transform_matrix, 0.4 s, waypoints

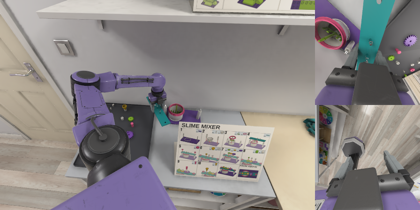R 348 -376 365, 0 0 -100, 0 -100 0, 94. L 397 558 142, 0 0 -100, -99 15 0, 53. Base. Head 58 46. Camera 93 69 773, 37 59 -72, 85 -53 0
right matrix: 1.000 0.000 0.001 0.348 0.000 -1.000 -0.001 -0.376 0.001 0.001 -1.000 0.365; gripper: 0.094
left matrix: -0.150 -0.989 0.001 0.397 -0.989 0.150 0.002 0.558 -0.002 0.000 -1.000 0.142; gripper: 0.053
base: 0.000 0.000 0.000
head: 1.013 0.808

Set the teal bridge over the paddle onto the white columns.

right matrix: 1.000 0.000 0.001 0.348 0.000 -1.000 0.000 -0.376 0.001 0.000 -1.000 0.364
left matrix: 0.336 -0.942 0.000 0.477 -0.942 -0.336 0.002 0.531 -0.002 0.000 -1.000 0.168; gripper: 0.040
head: 1.011 0.808
